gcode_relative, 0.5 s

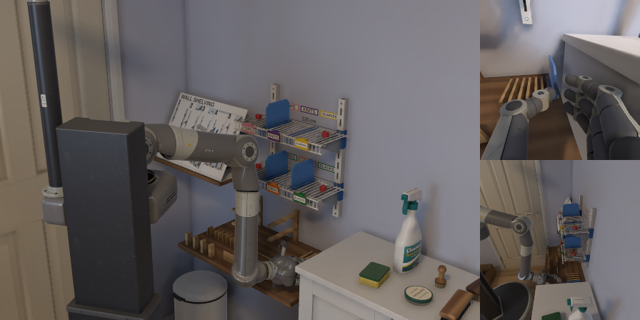R 471 -459 72, 70 -68 -21, -70 -71 0, 14, tips 0 -20 176, 30 18 178, 0 18 178, -30 18 178. Base. Camera -1366 -697 1131, 91 25 -34, 26 -97 0

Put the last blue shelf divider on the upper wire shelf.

G91 G1 X12.8 Y-9.1 Z-5.9 A-0.3 B-0.4 C0.1 S14.8
